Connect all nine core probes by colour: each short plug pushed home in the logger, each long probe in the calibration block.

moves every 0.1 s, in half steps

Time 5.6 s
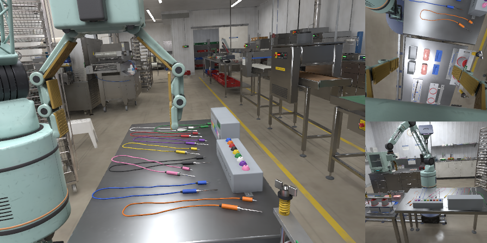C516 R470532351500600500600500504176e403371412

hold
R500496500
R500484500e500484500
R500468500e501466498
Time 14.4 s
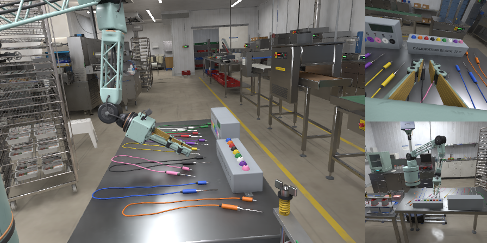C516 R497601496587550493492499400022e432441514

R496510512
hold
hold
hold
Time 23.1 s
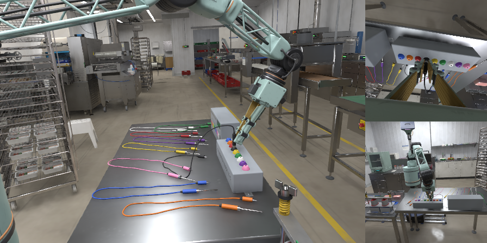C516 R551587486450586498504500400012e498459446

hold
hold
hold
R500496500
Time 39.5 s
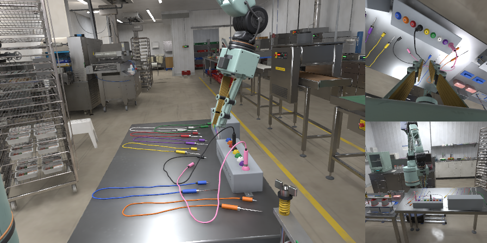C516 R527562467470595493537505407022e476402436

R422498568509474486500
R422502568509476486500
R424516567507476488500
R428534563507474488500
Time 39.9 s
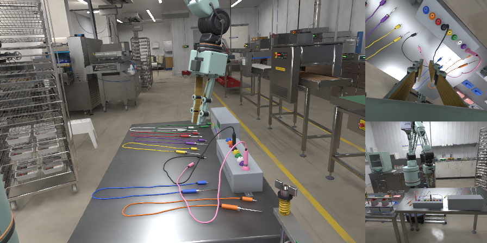C516 R510564482482598494555505417022e462391447

R440556552509474486500
R454576537509476486500
R471592523509476486500
R485600509509476486500
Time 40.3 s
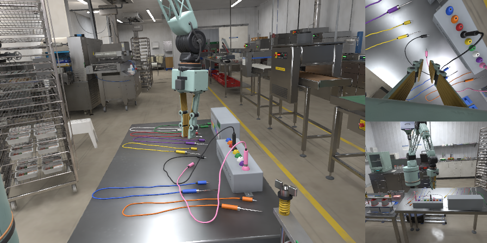C516 R501582489494600496571502429022e458394457

R494598501510478488500
R498592499508484491500
R498576499505492494500
R500550500503496497500
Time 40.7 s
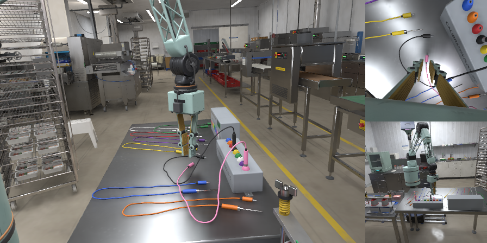C516 R500600489499600499578500437022e464406463

R501524498
hold
hold
hold
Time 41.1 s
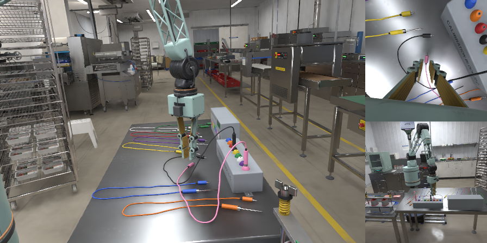C516 R500602489500600500578500438022e465408464

hold
R502516501500498500500
R502532501500496500500
R502540501
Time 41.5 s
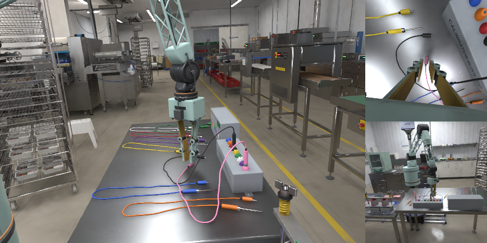C516 R501605489500600500579500439022e466411465

R500538500501498498500
R500528500501498498500
R500518500
R500508500
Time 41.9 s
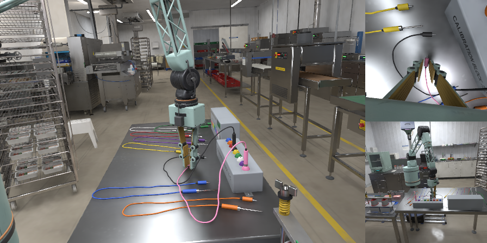C516 R501612489500600500580500440022e469416466

hold
hold
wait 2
R500500500500500500478
hold
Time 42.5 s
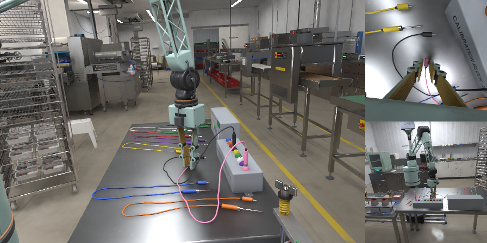C516 R501612489500600500580500440022e469416466

hold
hold
hold
hold
R500498500
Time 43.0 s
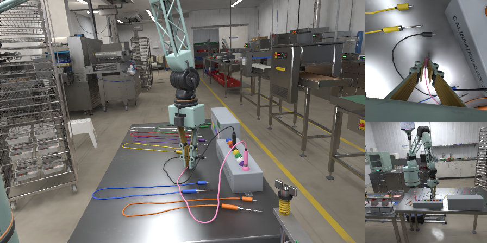C516 R501612489500600500580500440012e469416466

R497480497
R497458497500504500500
R500440513500514500500
R508438535499522502500
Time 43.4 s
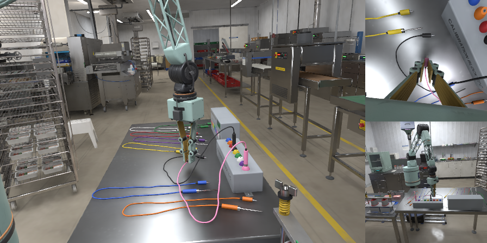C516 R501604490501600501577500436012e465409465

R514456558499528502500
R523478576499532502500
R527496584500534500500
R527500584501534498500
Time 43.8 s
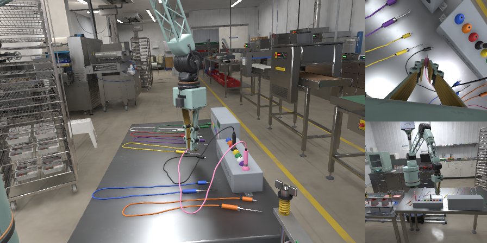C516 R505598505499600498560499420012e461410470

R527500584504534498500
R529500585504534498500
R531502585504534498500
R529500585503534497500
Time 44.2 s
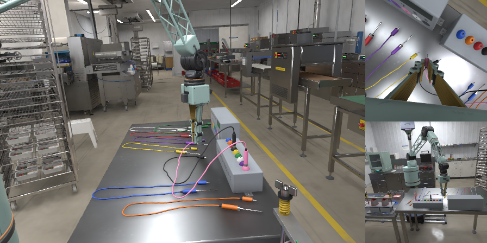C516 R511597523499600498537499407012e460418478

R530502586503534497500
R531502585503532497500
R533504586505530497500
R533504586505528497500
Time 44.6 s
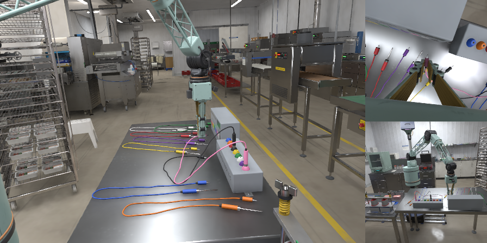C516 R518598542499600498512498401012e459428486

R533514576504520498500
R533524561
R531520535505502497500
R527510511
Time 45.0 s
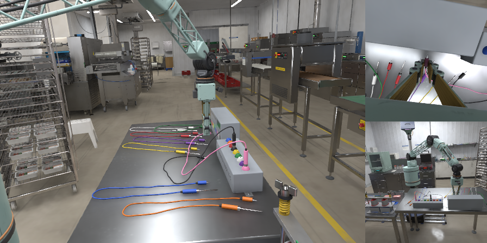C516 R525601555499600498503498400012e461442492

R517502498
hold
hold
hold
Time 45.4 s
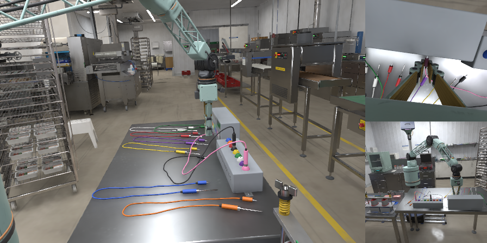C516 R527601555500600501503501400012e462442491

R500500500
hold
R506500499
R513500500499500502500
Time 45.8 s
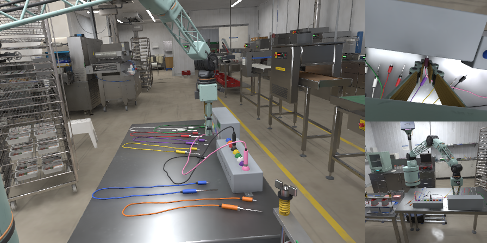C516 R528601555500600500503500400012e462442491

R517500501
R516500503
hold
hold
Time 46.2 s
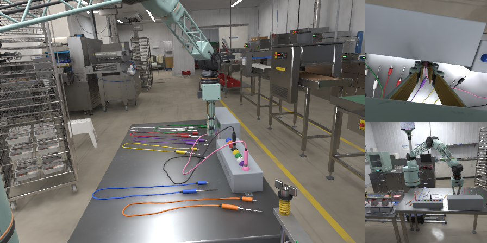C516 R530601555499600499503500400012e464445490

hold
R512500502
R520500501
R523500501
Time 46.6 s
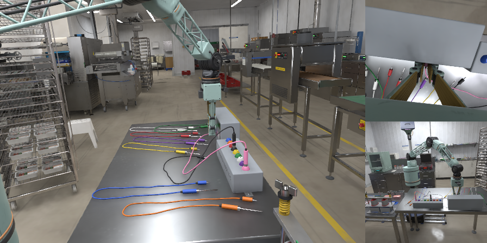C516 R532601555499600499503499400012e464446490

R522502502
hold
hold
R504502501
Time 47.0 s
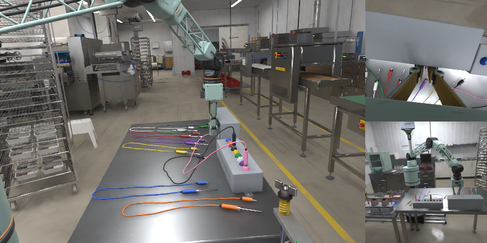C516 R533601555499600499503499400012e465447490

R497500500
R497500500
hold
hold
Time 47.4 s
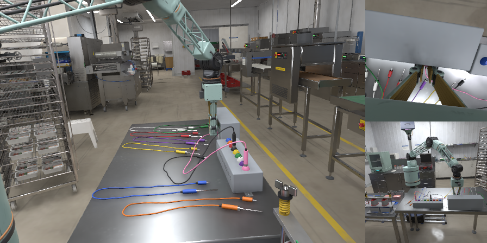C516 R533601555500600500503500400012e464446490

R498500499500500500510
hold
hold
hold
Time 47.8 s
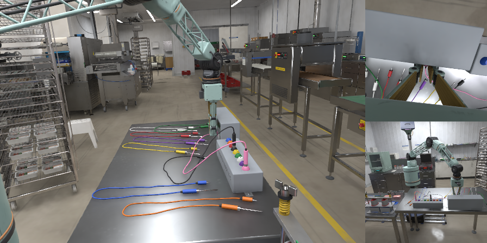C516 R532602555500600500503500400021e464446490

hold
hold
R498488499
R494466498
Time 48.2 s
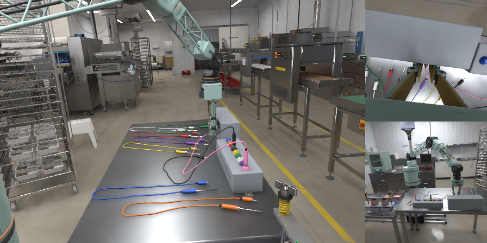C516 R532600555500600500503500400022e464445490

R485440493498502493500
R475426487495508481500
R465424482493512471500
R461436478491512467500
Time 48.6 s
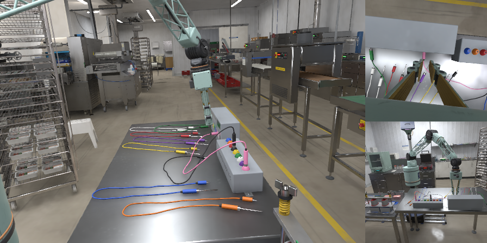C516 R527584552515599498497498400022e455426489

R459456474491512467500
R456470472491510470500
R453480472492510472500
R456490472490510474500
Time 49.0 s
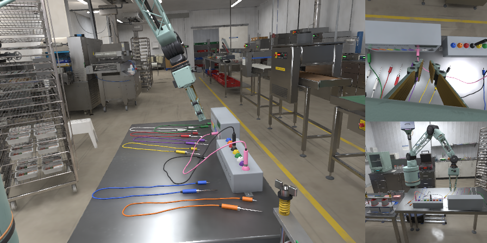C516 R517578545536593492488496401022e441410492

R456498472490510474500
R456500472490512474500
R454504471492512472500
R451510468493512471500
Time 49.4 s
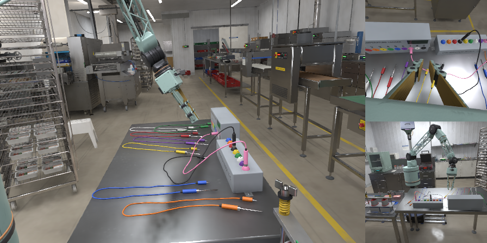C516 R507579539552584485480495402022e430408498

R450520467492512468500
R447530467489514466500
R450542470489514463500
R456552472490514461500
